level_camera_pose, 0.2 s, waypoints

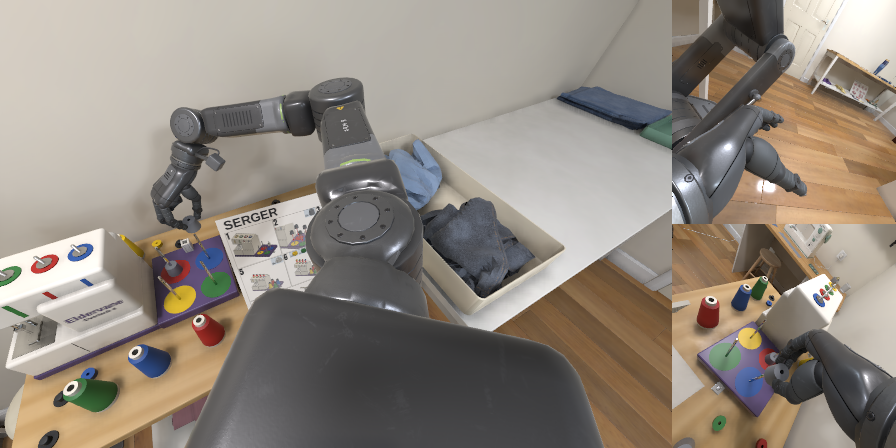R -351 481 430, 0 100 0, -71 0 -70, 22, tips 15 27 124, 24 63 125, 6 65 125, -10 42 56, -22 41 51. L 1 880 -422, 65 47 -60, -69 3 -73, 96, tips 15 12 123, 21 -106 124, 4 -106 125, -13 -107 122, -28 -104 102. Base. Head -77 49. Camera 1432, 1 75 66, 100 -1 0
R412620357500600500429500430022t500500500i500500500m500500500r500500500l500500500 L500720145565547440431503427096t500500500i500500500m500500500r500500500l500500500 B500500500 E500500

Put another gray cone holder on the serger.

R412622357500600500430499429007t503527491i497486496m499487495r500500501l501499501 E501500
